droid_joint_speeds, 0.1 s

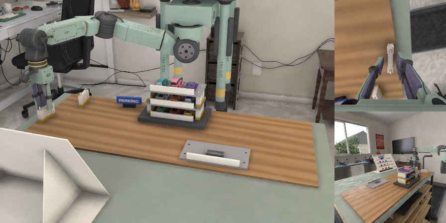R joints 79 107 -94 69 -73 93 0, 670 -433 67, 0 0 -100, -18 -98 0, 32. Torso joints 619. Base. Camera 1725 356 646, -86 -26 -45, -28 96 -1

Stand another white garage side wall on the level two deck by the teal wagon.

[0.02, -0.03, -0.02, 0.03, -0.02, -0.04, 0.01, 0.93, 0.000, 0.000, 0.000, 0.00]
